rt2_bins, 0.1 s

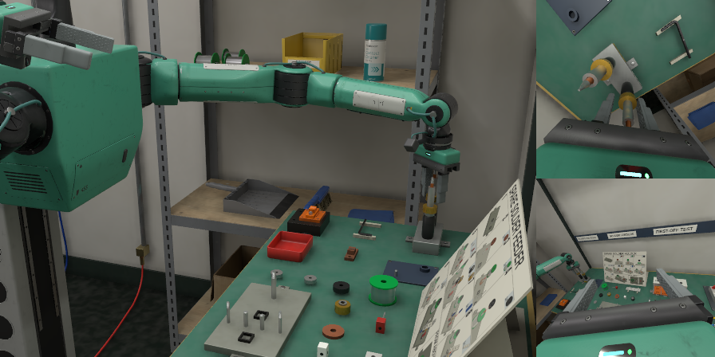R 384 -382 530, 91 31 -28, 31 -95 -3, 110. L 805 355 115, 2 3 -100, -68 74 0, 41. Base. Camera 819 -1050 622, -28 90 -33, 96 29 0

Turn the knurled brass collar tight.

0 128 128 128 128 128 128 0 128 128 128 127 126 170 167 128 128 128
